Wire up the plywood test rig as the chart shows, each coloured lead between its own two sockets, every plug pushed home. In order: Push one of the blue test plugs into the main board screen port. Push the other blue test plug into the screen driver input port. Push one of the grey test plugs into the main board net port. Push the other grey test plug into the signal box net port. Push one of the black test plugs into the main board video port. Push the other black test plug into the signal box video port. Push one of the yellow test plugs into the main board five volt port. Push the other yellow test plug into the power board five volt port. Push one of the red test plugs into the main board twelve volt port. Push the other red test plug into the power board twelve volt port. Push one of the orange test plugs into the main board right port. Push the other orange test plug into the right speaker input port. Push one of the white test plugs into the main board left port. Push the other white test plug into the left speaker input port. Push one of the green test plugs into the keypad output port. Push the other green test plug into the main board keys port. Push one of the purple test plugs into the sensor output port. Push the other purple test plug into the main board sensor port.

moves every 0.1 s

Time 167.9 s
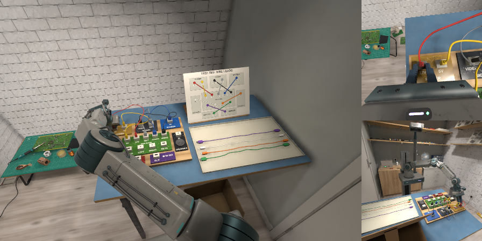C543 R405674423488584552598501520021e450594319 E484543

R505470492499500501496
R511458487498502502500
R521460485494505504500
R533474485490508506500
R543488488488511508500
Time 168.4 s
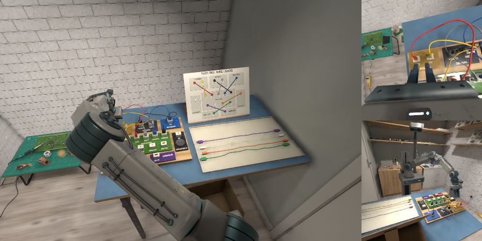C543 R416657417486588545599510511017e455575315 E484543

R545494488487512509500
R544496488486512509500e524474508
R542497488486512508500
R542497489486512508500
R542496489486511509500
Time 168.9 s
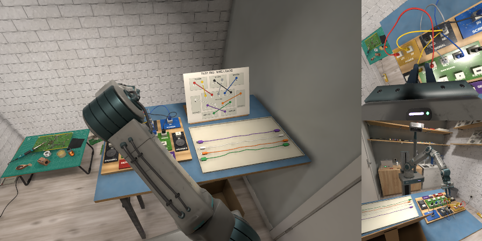C543 R438655411480594526596525486017e468561319 E484543

R543496489487511509500
R542496489487512509500
R542497488486512508500
R543498489486511508500
R543499489487511509500
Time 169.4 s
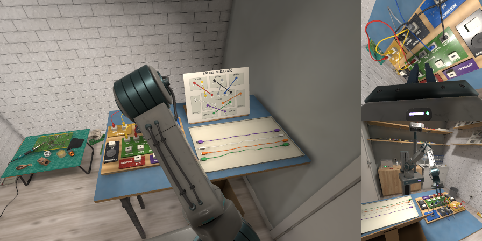C543 R460654405468594509586533460017e483553324 E484543

R543501489487512509500e523495512
R543503489486512509500
R543505489486511509500
R545506489487511509500
R545507489487511508500
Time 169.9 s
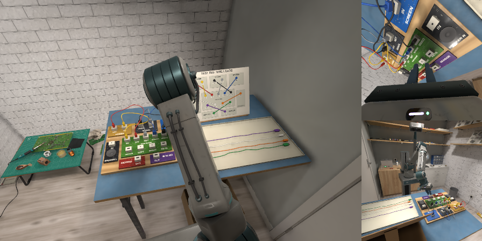C543 R483655400454588495569533435017e496551332 E484543

R543510489487512508500
R543512490487512509500
R543512490487511509500e524514523
R543512490487511509500e524517524
R542512490486511509500
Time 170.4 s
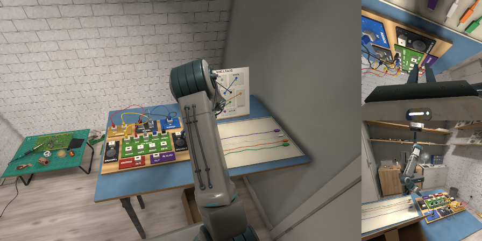C543 R506662394438578486549524416017e509557343 E484543

R543512491486512509500
R544512491487512508500
R543513490487511508500
R542514491487511508500
R541517492488511508500
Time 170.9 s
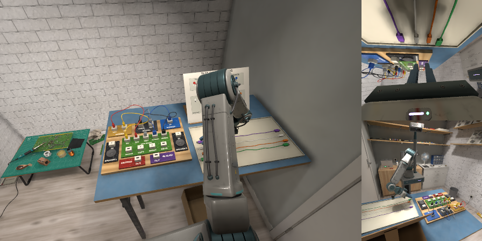C543 R528668390424563484527507404017e527568354 E484543

R533521493490509507500e529530516
R519526494493506505500e519529514
R507526497e510523510
R500522498499501501500e505517507
R498515499
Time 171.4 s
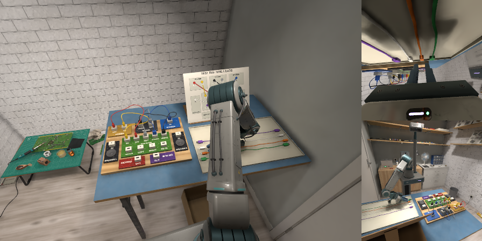C543 R536680388419557484519500402017e537581361 E484543

R498509500
R499504500
hold
hold
R500500500
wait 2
R499500499
R497501499
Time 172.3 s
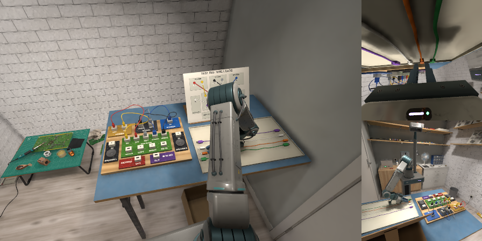C543 R535682388419557484519500402017e537583361 E484543

R496501499500499500500
R495501499
R495502499
R495502499
R496503499
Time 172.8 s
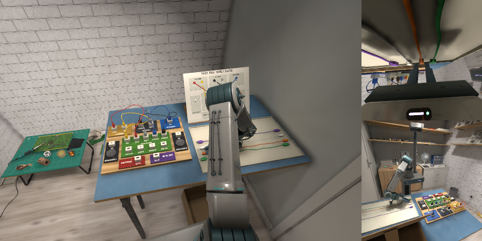C543 R533683388420557484520500402017e535583361 E484543

R496503499
R496503499
R497504500
R498505500
R499505500
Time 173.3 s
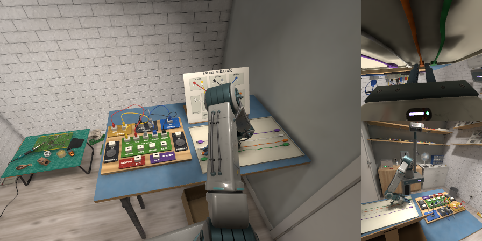C543 R531685387420557484520500402017e535583362 E484543

R500505499
R500505499
R500504500
R500500500
hold
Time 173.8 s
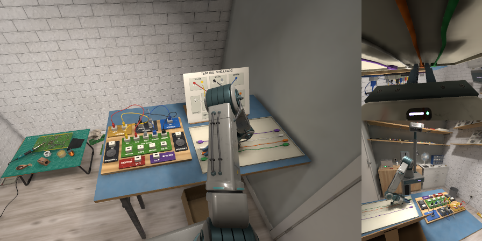C543 R531686387419557484520501402017e535584362 E484543

hold
hold
hold
hold
R500500500500500500483
hold
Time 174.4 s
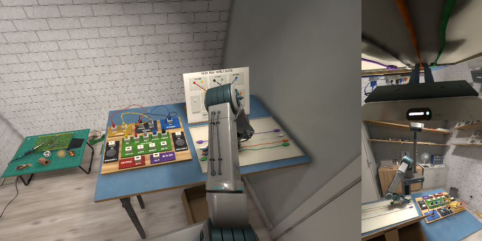C543 R531686387419557484520500402011e535584362 E484543

hold
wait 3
R500490500503497498500
R499480500506494495500
R495473499510492493500
R491474499512490492500
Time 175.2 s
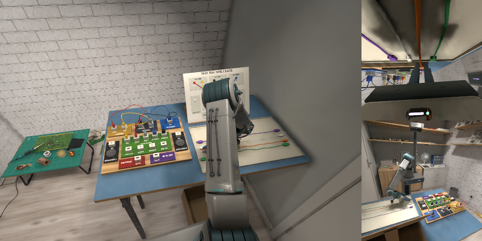C543 R530679387424563483527507404011e531576359 E484543

R487478499512489491500
R484483499512489491500
R482486498513489492500
R483486498513489492500
R482487499512489491500
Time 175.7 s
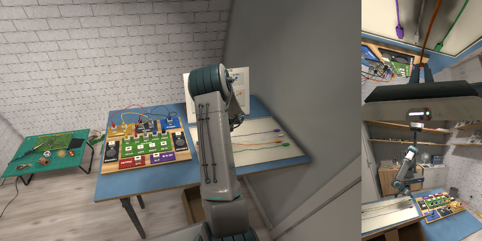C543 R522670386438577486547523415011e520560348 E484543

R482488500512489491500e476478477
R481489500513489491500e477479476
R481490499513489491500
R480491499513489491500
R479493500513489491500
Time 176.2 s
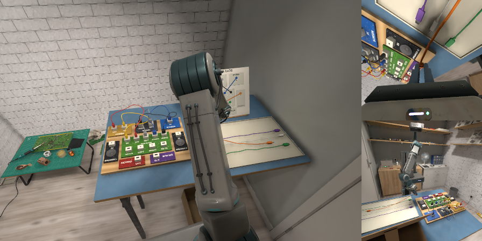C543 R512664386453588495567532433011e509549336 E484543

R479494500513489491500
R479495500512489491500
R478496500512489491500
R478497500513489492500
R478498500513489492500
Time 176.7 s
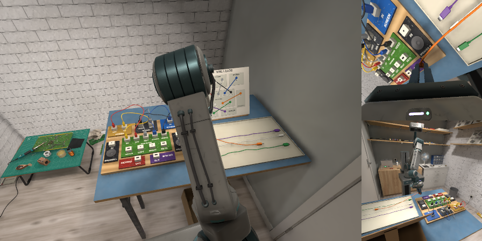C543 R501662385467594509584533456011e503542324 E484543

R478498500513489491500
R477499500513489491500
R477499500513489491500
R478500501513489491500
R477501501513489491500
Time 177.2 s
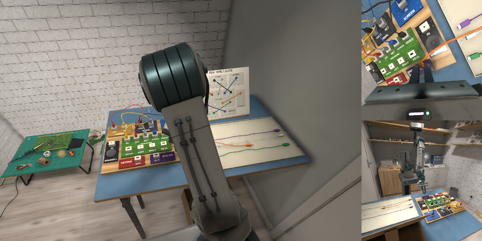C543 R489662386479594526595526482011e499538315 E484543

R476501500513489491500
R476500500513489492500
R478501500512489492500
R480502501511490492500
R477501501511490492500
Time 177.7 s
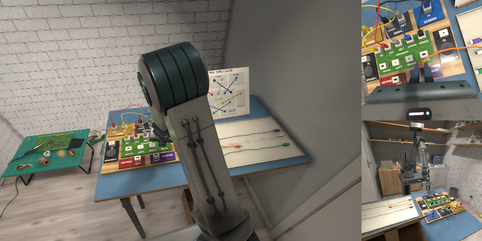C543 R477663386486589543599513505011e500537314 E484543

R474501502512490492500e512503515
R472505507511491493500
R473510514508493495500
R481514516505496498500
R491514512
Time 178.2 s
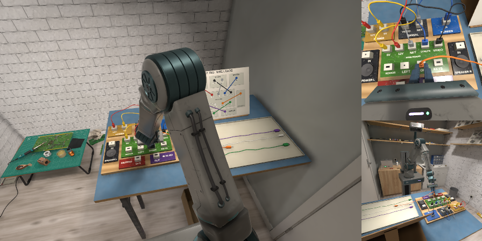C543 R464667390489582556598500520011e499543322 E484543

R499510508
R499505504
R499503501
hold
R501500500
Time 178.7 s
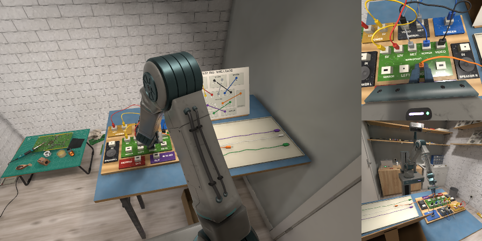C543 R463670392488582556598500520011e498545326 E484543

hold
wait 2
R501502500
R501504500499499500500
R501505501
R500505501499499500500
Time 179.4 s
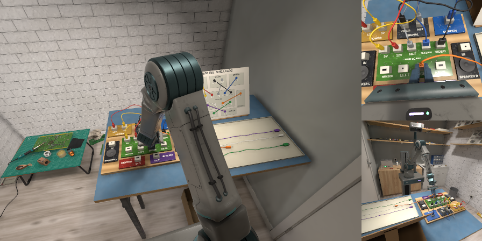C543 R464671392488582555598501521011e498546327 E484543

R500506500
R500506499
R500507499
R501507500
R501508500
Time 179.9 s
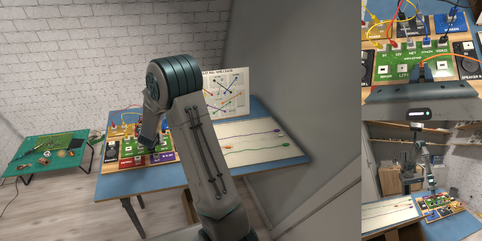C543 R463674392487582555598501521011e499548329 E484543

R501507500
R501509500
R501511500
R501512500
R501509500
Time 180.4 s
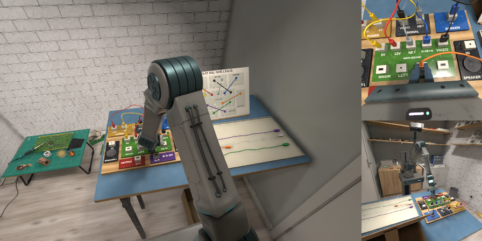C543 R463675393487582556598501521011e499549332 E484543

R501507500
R501505500
R501503500
R501501500
R501500500
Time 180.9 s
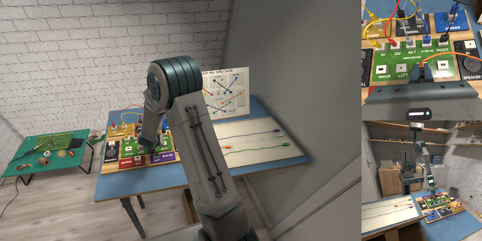C543 R464675392487582556598501521011e499549331 E484543

hold
hold
R501500500500500500510
hold
hold
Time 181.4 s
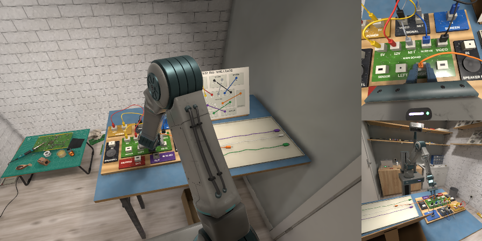C543 R464675392487582555598501521021e499549331 E484543

hold
R500497499499500499500
R501488496
R501482494499499499500
R501487496e491491482
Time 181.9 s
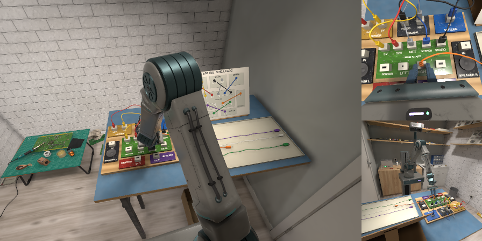C543 R464670391488583554598500522021e498545326 E484543

Re485497486
R499500501e483500489
Re485501490
Re486501491
Re487501492
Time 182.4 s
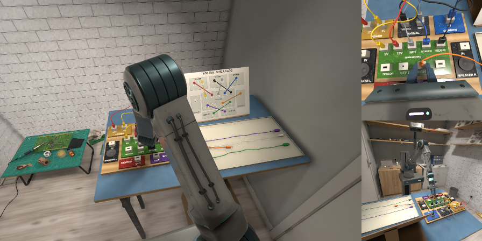C543 R464670391488583554598500522021e490545320 E484543

R501497499500500499496
R505480495498498497500
R511464491496495494500
R520466491493492491500
R528479496491491489500e497493479
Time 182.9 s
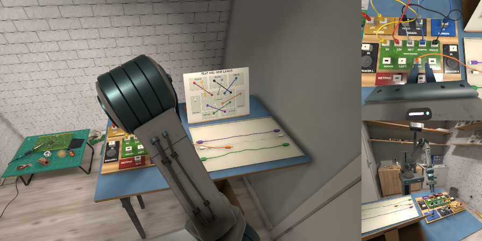C543 R470659388492588547595492531017e486540306 E484543

R532490501490490488500
R534494502490490487500
R533496502490490487500
R532497503490490487500
R533497503490490487500
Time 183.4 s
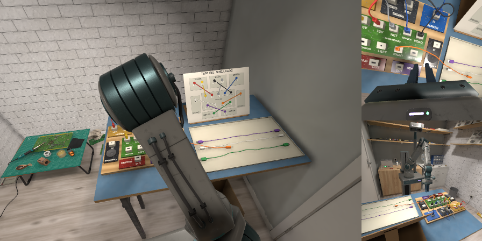C543 R487656389506595530584479550017e487540306 E484543

R533496502490490487500
R532496502491490487500
R532498502491490487500
R533499502490490487500
R533500502490490488500
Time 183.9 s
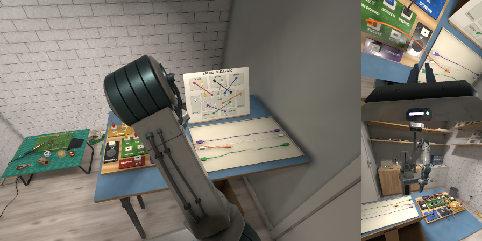C543 R504654390524596517566471569017e486543312 E484543

R533501503490490488500
R533503503490489487500
R532504503490489487500e491514514
R532505503491490487500
R532505503491490487500
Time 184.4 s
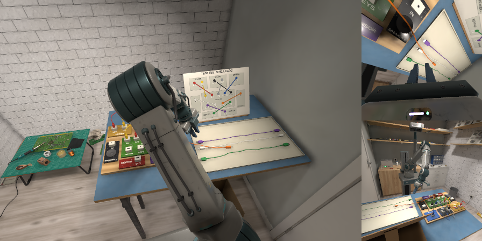C543 R522656392543590507545472585017e484549319 E484543

R532506503490490487500
R532508504490490488500
R531509504491490488500
R531510503491490487500
R530510503491489487500
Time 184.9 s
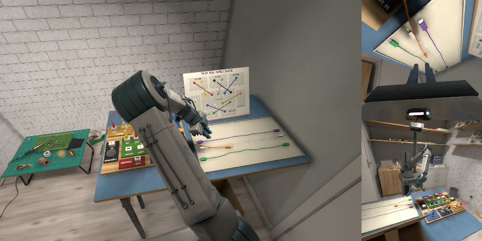C543 R538661394562578502523480595017e480558328 E484543

R530510504490489487500
R531510504490490487500
R531511505491490487500e489529516
R530513505491490488500e488531515
R527518504492491490500
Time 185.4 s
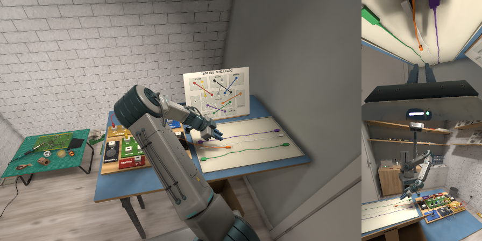C543 R554667397578563502501495600017e476571336 E484543

R524522503494493492500
R518526502496495494500
R512526501498497496500
R507523501
R504518501
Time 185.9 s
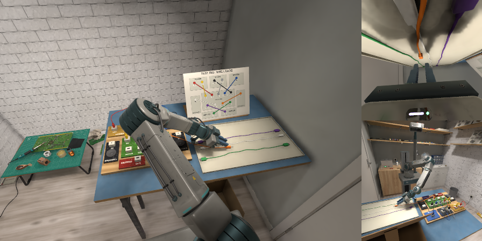C543 R562680397582557504495500600017e473586343 E484543

R501512500
R500506500
hold
hold
hold
R501501499499499500500
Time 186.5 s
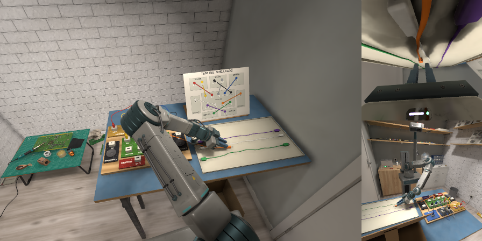C543 R562682398582557504495500600017e473589345 E484543

R503502499
R504503499500498500500
R505503500
R504503500
R505503500
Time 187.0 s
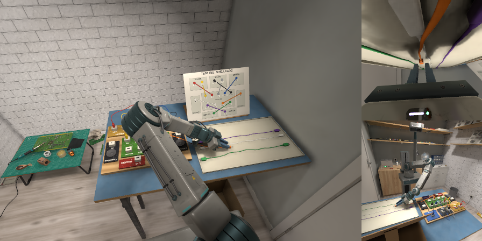C543 R564684397582557506493500600017e473590345 E484543

R505503500
R505503500
R504503500
R503504500
R502504500
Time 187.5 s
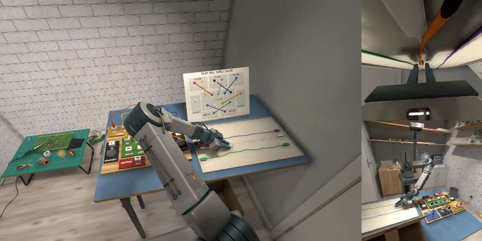C543 R566685397582557506493500600017e474592347 E484543

R501505501
R500505501
R500506500
R500500500
R500500500
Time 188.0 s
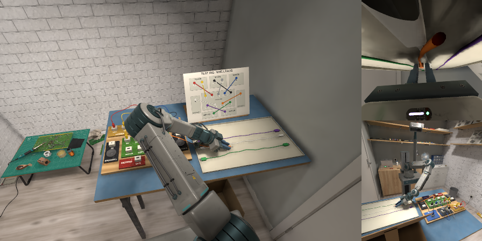C543 R566687398582557506493500600017e474593347 E484543

hold
hold
hold
hold
R500500500500500500483
hold
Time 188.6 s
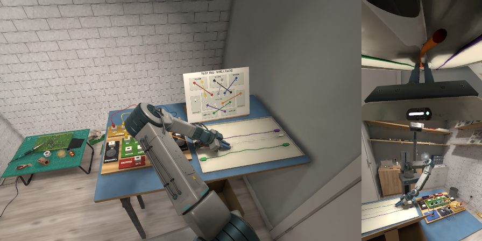C543 R566687398582557506493500600011e474593347 E484543

hold
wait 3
R499490499502502504500
R498479499505505507500
R495473500508508510500
R490474500509510512500
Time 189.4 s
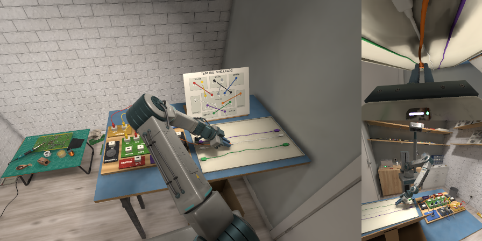C543 R565680398577564505499493600011e479582346 E484543

R485476501509511513500
R483479501509511513500
R481483502510511513500
R480484502510511513500
R480484501510511513500
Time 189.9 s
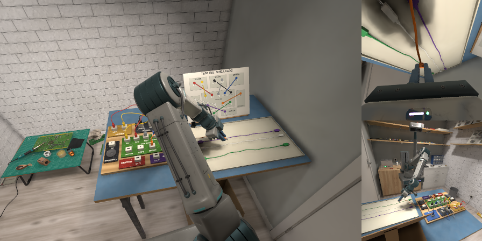C543 R556669398561579504522479595011e489563339 E484543

R480484502510511513500
R479486502509511513500
R479488502509511513500
R478490503510510513500
R477490503510511513500
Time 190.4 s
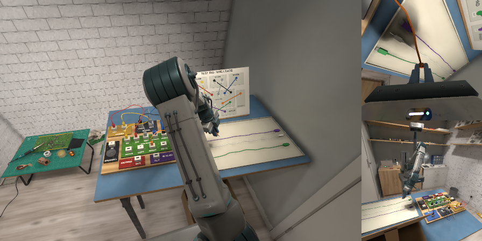C543 R544662399542590509546471584011e497551332 E484543

R476492504510511513500
R476493504510511513500
R475495504510510513500
R474496504510510513500
R474498505510510513500
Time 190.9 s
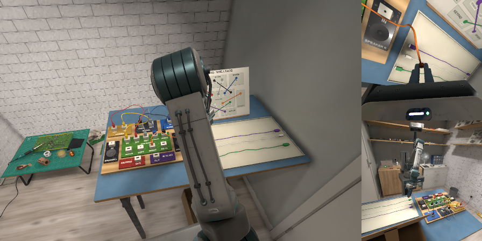C543 R531658401523596519568471567011e502544326 E484543

R474499505510511513500
R474500504510511513500
R473500505510511513500
R473501505510510513500
R473501505510510513500
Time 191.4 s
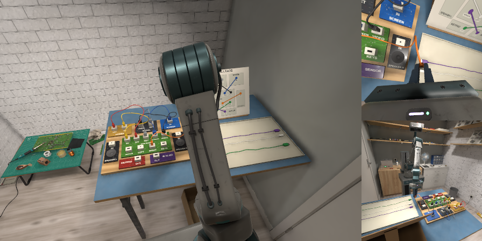C543 R517658404505594533586478547011e507540323 E484543

R473502505510510513500
R473502506510511513500
R473504507510511513500
R473508508509510513500
R476516512508508511500
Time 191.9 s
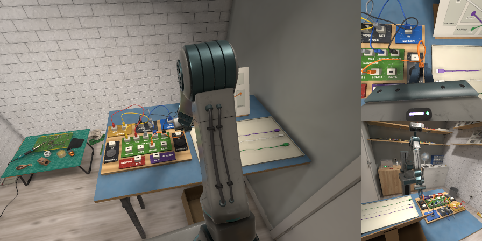C543 R503661407492587550596493527011e515540325 E484543

R480521515507507508500
R487520514504504505500e520518527
R494516511e514515520
R499510507e507510511
R500506503e502505505
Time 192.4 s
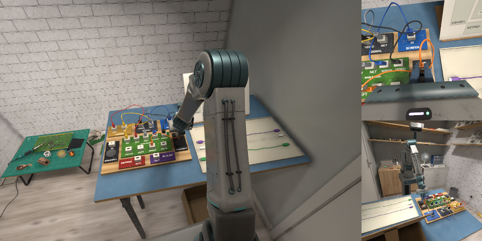C543 R497669413489583555598500520011e523547336 E484543

R499501501e500501502
Re500500501
hold
hold
hold
R500501500
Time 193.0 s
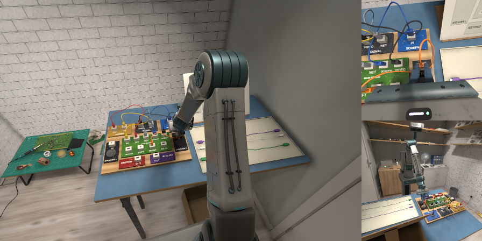C543 R497670413489583555598500520011e523548337 E484543

R499503501500499501500
R499505502
R501505501
R500505500500499500500
R500505500
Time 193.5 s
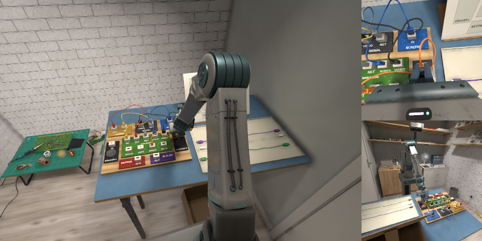C543 R497672414487583555598501521011e526549339 E484543

R500505500
R500505500
R500506500
R500508500
R500508500
